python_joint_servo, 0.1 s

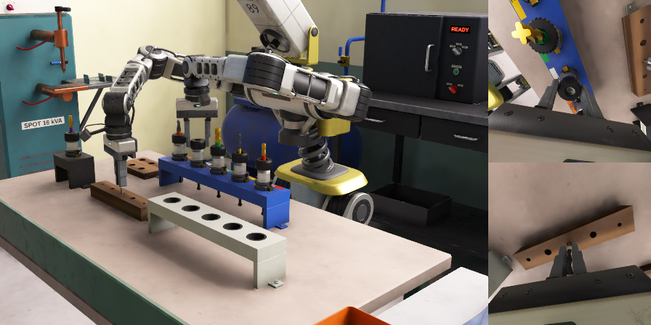R joints 107 23 -118 75 -69 74 -128, 531 -141 70, 0 0 -100, -13 -99 0, 11. L joints 109 -1 -92 97 -72 86 -28, 319 -88 153, 0 0 -100, 83 -56 0, 41. Torso joints 347. Base. Camera 1236 1234 561, -61 -74 -28, -77 63 0
right.servo_j([1.861, 0.407, -2.068, 1.309, -1.200, 1.293, -2.233])
right.gripper.move(0.011)
left.servo_j([1.900, -0.012, -1.603, 1.687, -1.250, 1.504, -0.483])
left.gripper.move(0.041)
torso.move(0.347)
base.move(0.000, 0.000, 0.000)

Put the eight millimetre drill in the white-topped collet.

right.servo_j([1.860, 0.408, -2.069, 1.312, -1.202, 1.290, -2.232])
right.gripper.move(0.000)
left.gripper.move(0.031)
